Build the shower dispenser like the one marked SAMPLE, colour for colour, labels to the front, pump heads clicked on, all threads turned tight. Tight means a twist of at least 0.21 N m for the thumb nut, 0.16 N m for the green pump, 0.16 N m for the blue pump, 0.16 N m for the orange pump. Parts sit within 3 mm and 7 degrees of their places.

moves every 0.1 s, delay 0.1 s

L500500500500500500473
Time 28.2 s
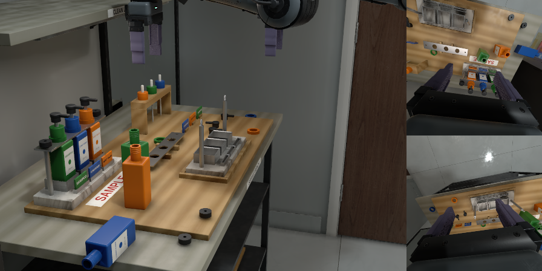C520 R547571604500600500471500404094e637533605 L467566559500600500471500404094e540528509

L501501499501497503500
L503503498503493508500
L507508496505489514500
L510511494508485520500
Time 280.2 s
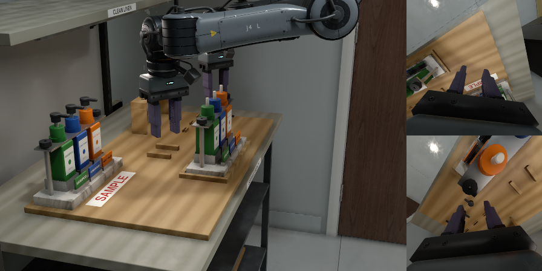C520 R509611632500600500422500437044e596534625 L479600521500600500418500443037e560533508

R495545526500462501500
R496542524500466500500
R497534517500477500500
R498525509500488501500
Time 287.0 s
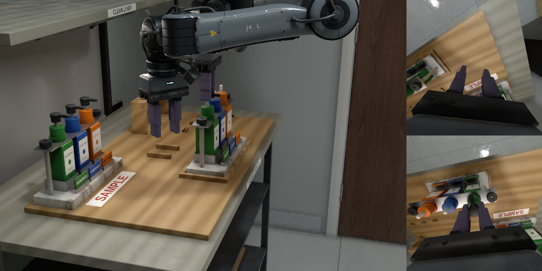C520 R502595575499600500471499404022e572537632 L479600522500600500418500443037e560533508

R502512502
R502512502
R502510502
hold
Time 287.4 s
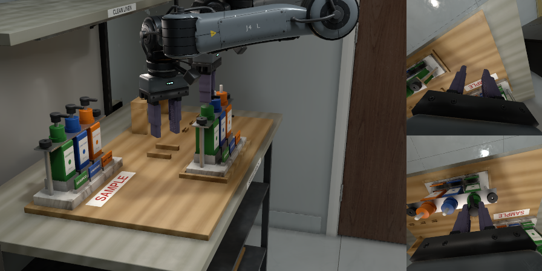C520 R502596575499600500471499404022e572537632 L479600522500600500418500443037e560533508

R502507502
R502504501
R501501501
R500498500
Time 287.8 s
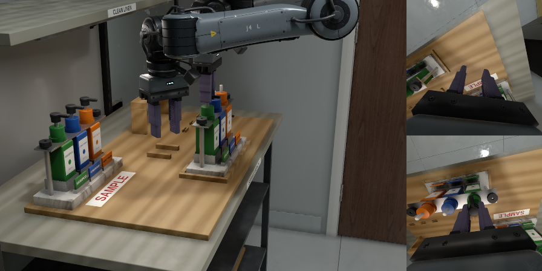C520 R503596575499600500471500404022e572538632 L479600522500600500418500443037e560534508

R500498500
hold
hold
R500498500500500500516
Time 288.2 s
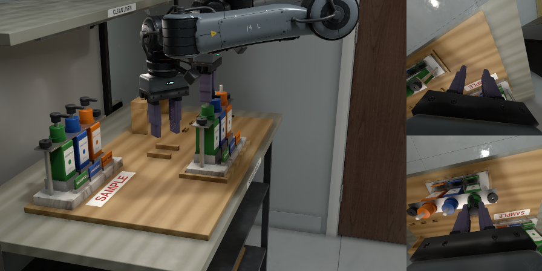C520 R503596575499600500471500404022e572538632 L479600522500600500418500443037e560534508

L500500500
hold
hold
hold
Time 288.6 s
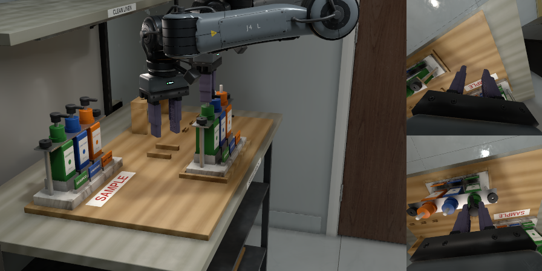C520 R503596575499600500471500404022e572538632 L479600522500600500418500443037e560533508

hold
hold
hold
R500493501
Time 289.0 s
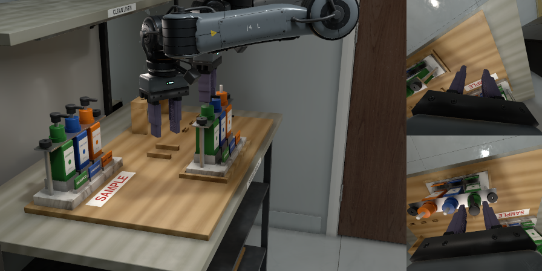C520 R503596575499600500471500404038e572537632 L479600522500600500418500443037e560533508

R499478502
R495475516
R490486539
R489501556
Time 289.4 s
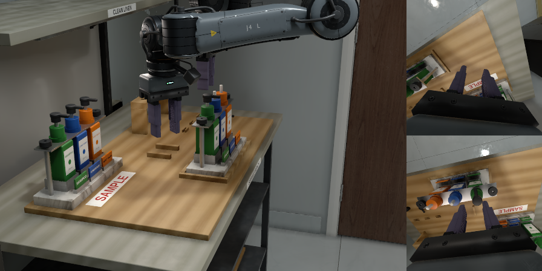C520 R501588580499600500471500404038e572537635 L479600521500600500418500443037e560533508

R490511562
R496518562
R503523561
R509527559
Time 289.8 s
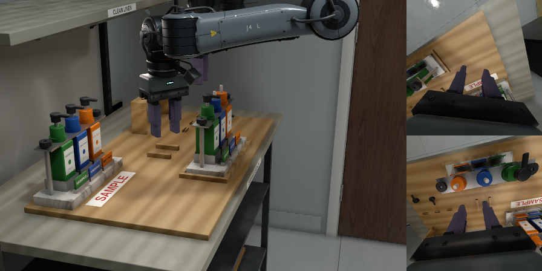C520 R498593607500600499471499404038e582537636 L479600522500600500418500443037e560533508

R513530557
R515531556501499500500
R516531555
R516531555
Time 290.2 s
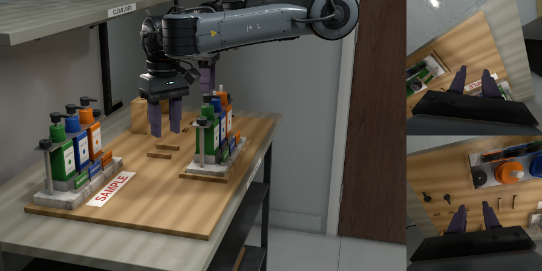C520 R504606632500600500472500404038e592535628 L480600522500600500418500443037e560533508

R517532555
R516532556
R515531556e485504503
R516530555
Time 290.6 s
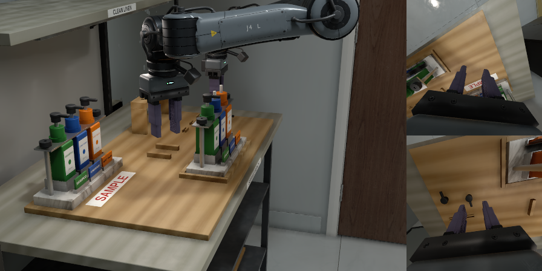C520 R511620657500600500472500404038e590535621 L479600521500600500418500443037e560533508

R516529554
R513527544
R508523528
R504517514
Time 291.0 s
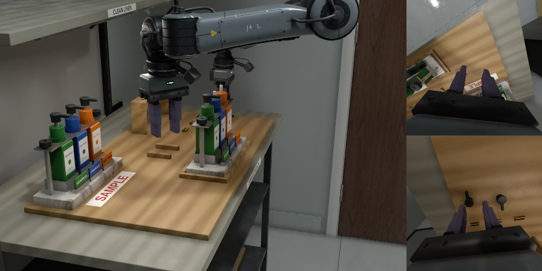C520 R517632678500600500472500404038e583537627 L479600522500600500418500443037e560534508

hold
R500501501
hold
hold
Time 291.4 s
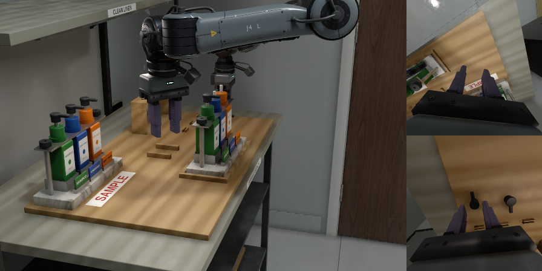C520 R518635680500600500472500404038e581537631 L479600522500600500418500443037e560534508

R500508500
R499516500500501500500
R499517500
R499513500500501500500
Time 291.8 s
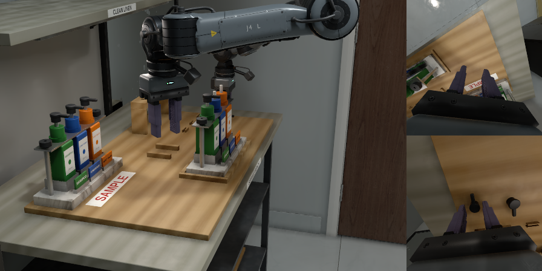C520 R518640680500600500471500404038e579537632 L479600522500600500418500443037e560534508

R500508500
hold
hold
hold
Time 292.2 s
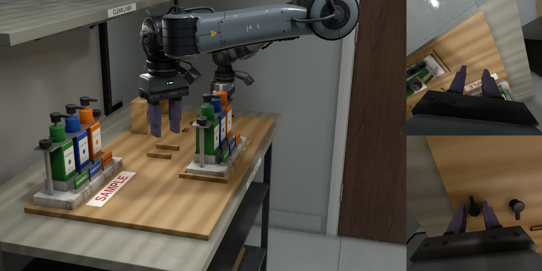C520 R518643680500600500471500404038e577537634 L479600522500600500418500443037e560534508

R501500500500500500462
hold
hold
hold
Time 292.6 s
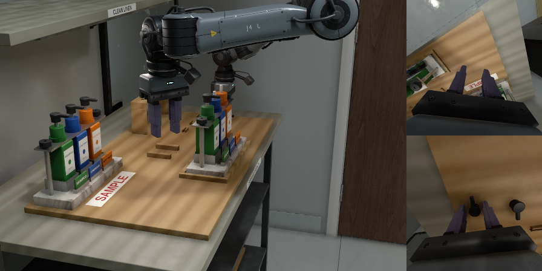C520 R518643680500600500471500404038e577537633 L479600522500600500418500443037e560534508

hold
hold
R499492498
R499479496
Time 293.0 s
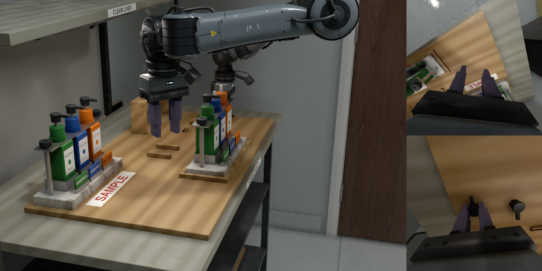C520 R518642680500600500471500404022e577537633 L479600522500600500418500443037e560534508

R498468486500502500500
R496460470500504500500
R495457458500505499500
R494457454499505499500
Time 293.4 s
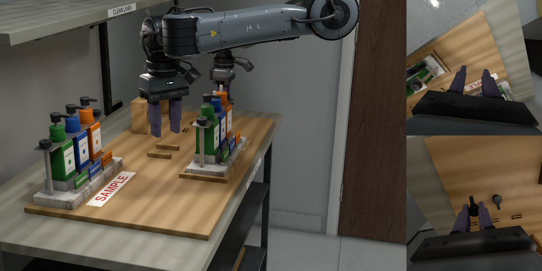C520 R517627671500600501467501406022e584537625 L479600522500600500418500443037e560534508

R494458454499505500500
R494458453500505500500
R494460451500506500500
R493463449500506500500
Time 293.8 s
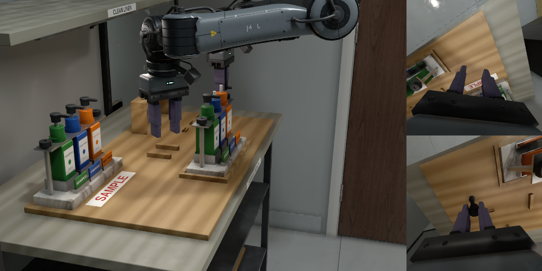C520 R514609650500600501460501408022e595533619 L479600521500600500418500443037e560534508

R492467445499506500500
R492472443499506500500
R492477441499507500500
R493482440499507500500
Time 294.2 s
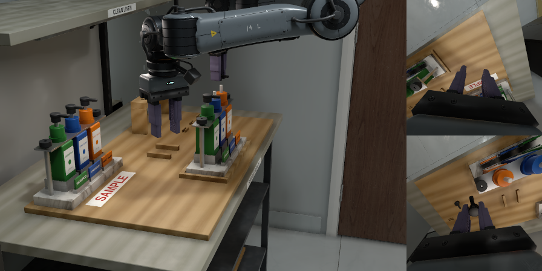C520 R511595626500600501451500413022e601532631 L479600522500600500418500443037e560534508

R493485439499507500500
R493487440500507500500
R494493450500506499500
R496502467
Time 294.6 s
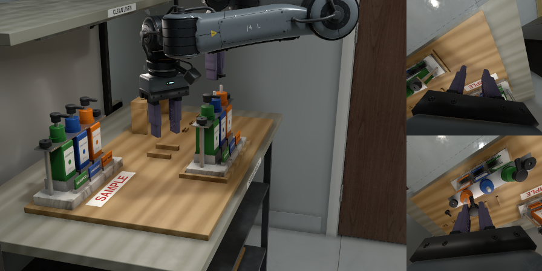C520 R507588601500600501442501418022e589535643 L479600522500600500418500443037e560534508

R498506482499502500500
R499504493
hold
hold
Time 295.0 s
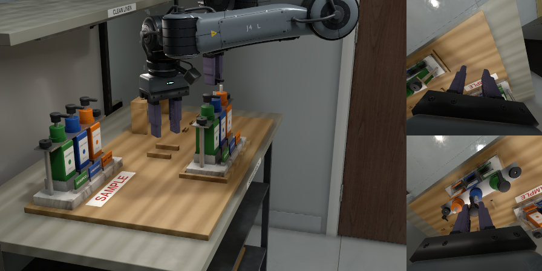C520 R507590594500600500440500420022e583536641 L480600522500600500418500443037e560534508

hold
hold
hold
hold
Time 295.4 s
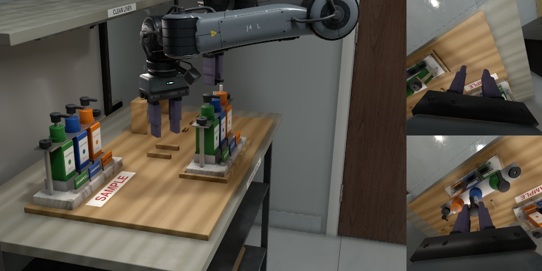C520 R507590594500600500440500420022e583536641 L479600522500600500418500443037e560534508

R502502496
R503505492500499501500
R503506493
R502506496500500500500
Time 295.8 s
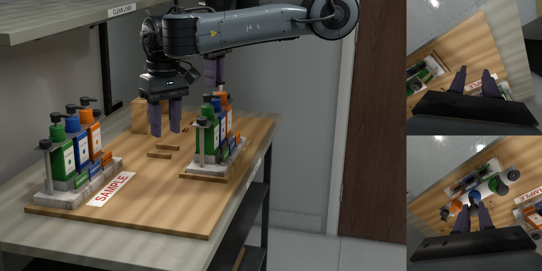C520 R507591592499600500441500419022e583536641 L479600522500600500418500443037e560534508

R500505498
R500505499500499500500
R500504500500493500500
R500503500500488500500
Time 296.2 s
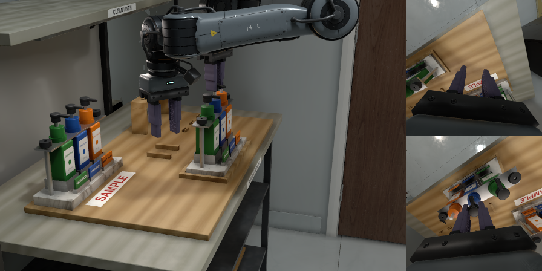C520 R508594591499600500442500418022e583536641 L479600522500600500418500443037e560534508

R500503500500486500500
R501504501500485500500
R501504501500484500500
R501505501500486500500
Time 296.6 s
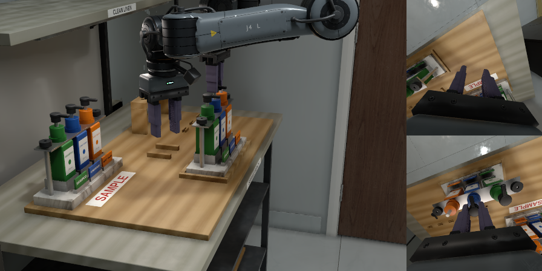C520 R508594591499600500461499408022e584536640 L479600522500600500418500443037e560533508

R501505501500491500500
hold
hold
R501506501
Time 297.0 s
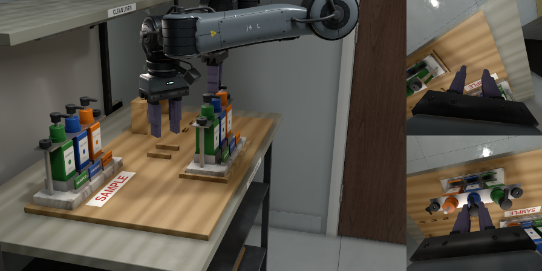C520 R507595591499600499472499404022e585536639 L479600522500600500418500443037e560533508

R502509501
R502510501
R502512501
R503513501
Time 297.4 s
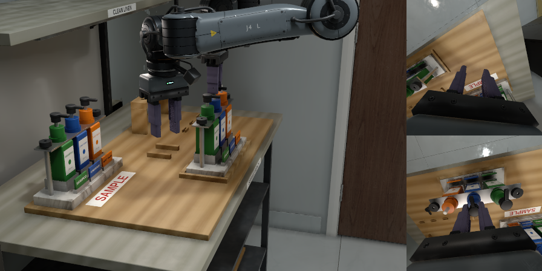C520 R507595591498600499472499404022e585536639 L479600522500600500418500443037e560533508

R503514502
R503514502
hold
R502507501
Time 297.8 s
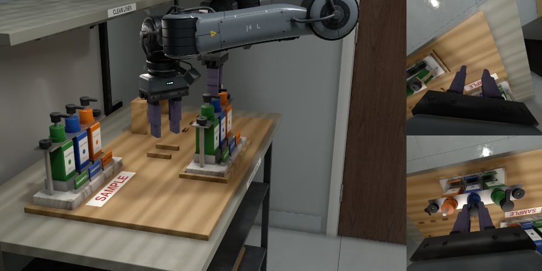C520 R507596591498600499472499404022e585536639 L479600522500600500418500443037e560533508

R502504501
R501501501
R500498500
R500498500
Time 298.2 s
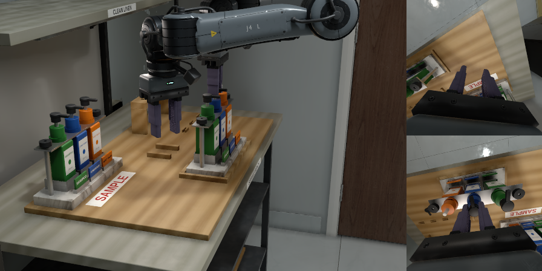C520 R508596591499600499472499404022e585536639 L479600521500600500418500443037e560534508

hold
hold
R500500500
hold
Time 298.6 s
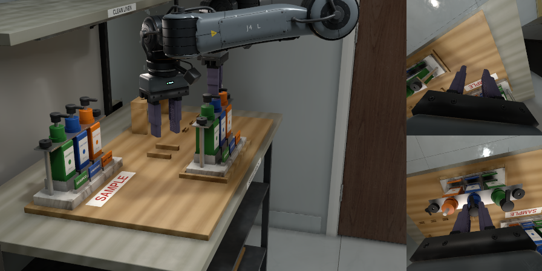C520 R508596591499600500472499404022e585536639 L479600522500600500418500443037e560534509

hold
hold
R500500500500500500516
hold
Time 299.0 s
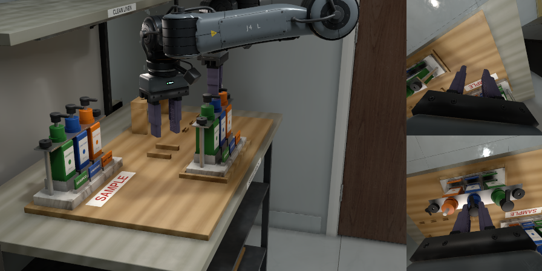C520 R508596591499600500472499404022e585536639 L479600522500600500418500443037e560534508

hold
hold
hold
hold
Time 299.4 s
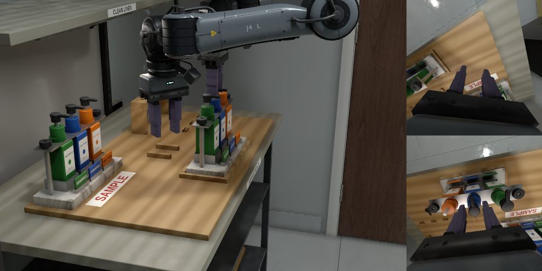C520 R508596591499600500472499404038e585536639 L479600522500600500418500443037e560534508

R500494501
R500480502
R501475512
R501486535500499499500
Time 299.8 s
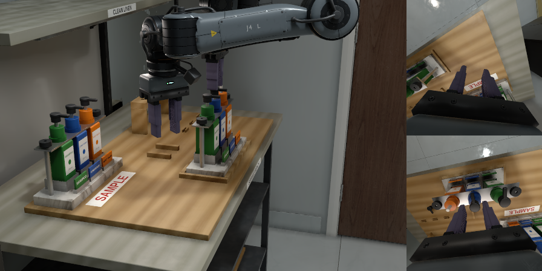C520 R508591592499600500472499404038e585536640 L479600521500600500418500443037e560534508

R502500554500498499500
R502509561500498500500
R502514562501498500500
R502518563501498500500
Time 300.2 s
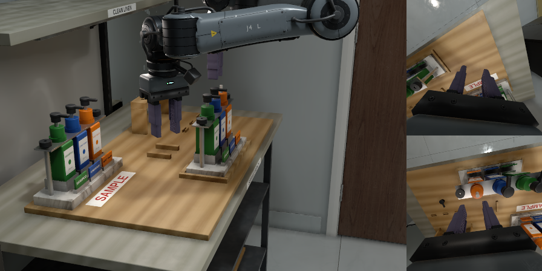C520 R508591615500600499474499403038e595534637 L480600522500600500418500443037e560534508

R502524562501498500500
R502532557501498500500
R502540550501498500500
R501548542501498500500
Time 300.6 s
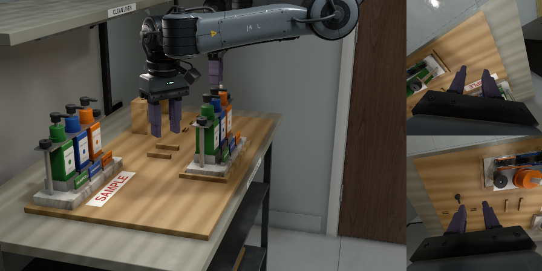C520 R510603641500600500477500403038e598533625 L479600522500600500418500443037e560534508

R501554536
R500556531500499500500
R500552524
R500539515
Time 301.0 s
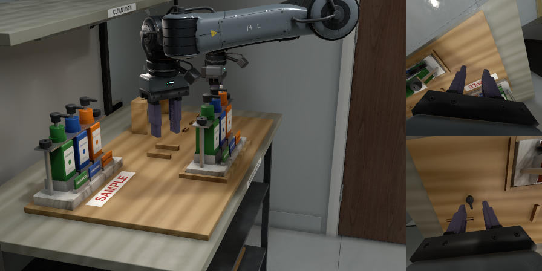C520 R510626656501600500479500402038e588536623 L479600522500600500418500443037e560534508

R501525507
R500512502
hold
hold
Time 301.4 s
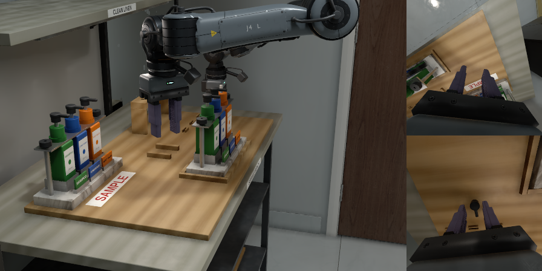C520 R510636659500600500479500402038e582537626 L479600522500600500418500443037e560534508

hold
hold
R499508500500499500500
R499516500
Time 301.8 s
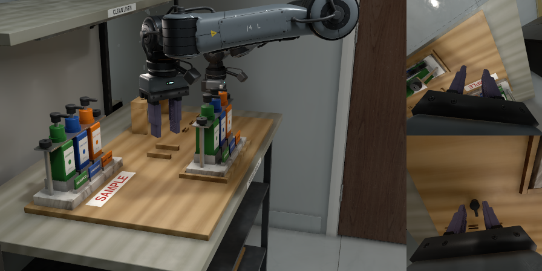C520 R510636659500600500479500402038e583537626 L479600522500600500418500443037e560534508

R499517500
R500513500
R499507500
hold
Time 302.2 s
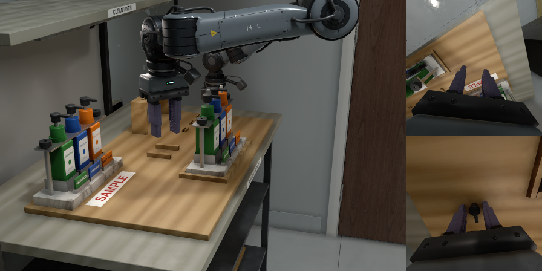C520 R510642659500600500480500402038e579537628 L479600522500600500418500443037e560534508

hold
hold
R501500500500500500462
hold
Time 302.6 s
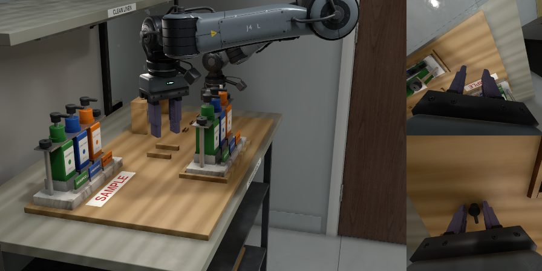C520 R510642659500600500480500402038e579537628 L479600522500600500418500443037e560534508

hold
hold
hold
hold
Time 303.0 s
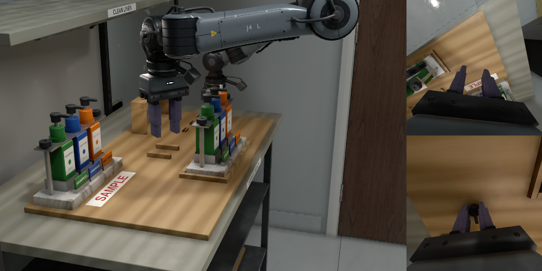C520 R510642659500600500480500402022e579537628 L479600522500600500418500443037e560534508

R500493499
R500481498500498500500
R500467493500489500500
R501455485500477500500
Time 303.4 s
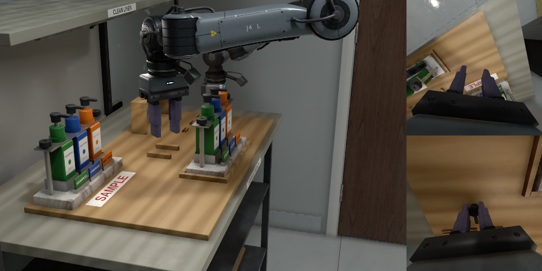C520 R510637658500600500483500401022e581537627 L479600522500600500418500443037e560534508

R502451478500468500500
R503453475500463500500
R502460474500461500500
R502467474499461500500
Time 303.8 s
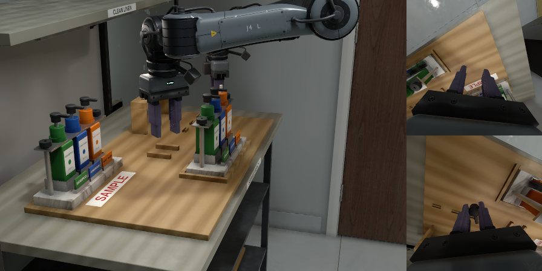C520 R511616649500600501531501405022e593535628 L479600522500600500418500443037e560534508

R502473474499461499500
R502477474500461499500
R502480474500462500500
R503483474499462500500
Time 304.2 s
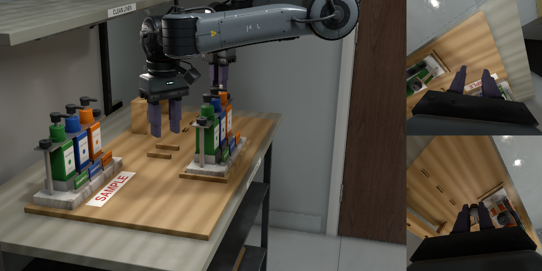C520 R512604637500600501579500439022e598533628 L479600522500600500418500443037e560534508

R503484473499462500500
R501485474500462500500
R501486474500462500500
R502486475500462500500
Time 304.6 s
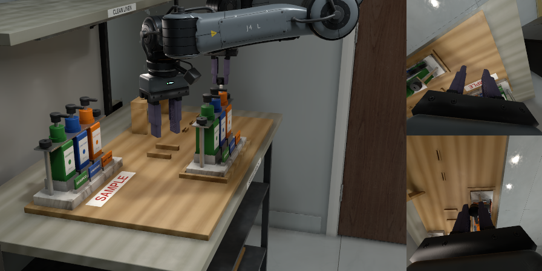C520 R513597626500600500600500493022e599533627 L479600522500600500418500443037e560534508

R503486474500462499500
R502486474500462499500
R501486474499463500500
R502487475500464500500
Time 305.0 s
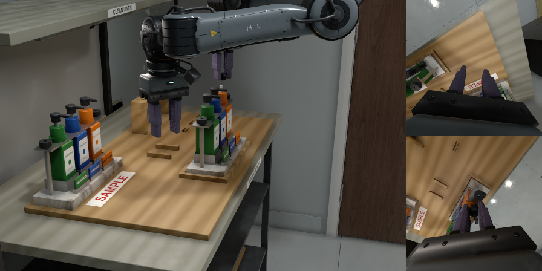C520 R513591614500600500587500549022e597533621 L479600522500600500418500443037e560534508

R503493480500470500500
R501501486500479500500
R501505493500489499500
R500504497500496499500
